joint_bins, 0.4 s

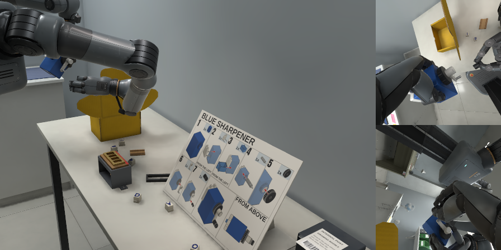R joints 54 63 -93 96 -1 81 -25, 391 -37 277, 4 100 -7, -95 6 30, 6, tips 17 36 123, 25 59 125, 6 57 124, -14 43 56. L joints 91 58 -77 121 100 -96 76, 430 80 354, -62 21 -76, -78 -5 62, 51, tips 11 -15 123, 27 -81 125, 6 -83 125, -16 -85 121. Torso joints 772. Base. Camera -532 -1047 661, 81 46 -37, 50 -86 3

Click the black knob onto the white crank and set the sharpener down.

117 107 142 117 148 147 108 0 128 125 129 128 129 128 128 129 129 128 128 128 128 128 128 128 128 128 128 95 128 128 128 128 128 128 128 128 128 128 128 128 128 128 128 128
